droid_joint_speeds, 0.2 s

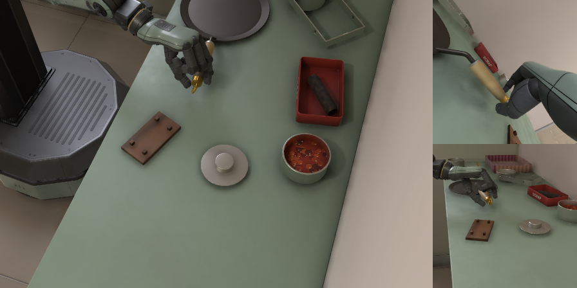R joints 20 3 111 8 -43 -31, 665 -181 51, 50 -36 -79, 86 11 50, 20, tips 20 29 149, 20 83 150, 8 52 90, -13 48 80. Torso joints 625. Camera 1009 -949 1122, -19 49 -85, 93 36 0

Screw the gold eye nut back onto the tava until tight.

[0.00, 0.00, 0.00, 0.00, 0.00, 0.00, 0.89, 0.001, 0.024, 0.000, 0.000, -0.028, 0.000, 0.000, 0.000, 0.000, 0.000, 0.000, 0.000, 0.000]
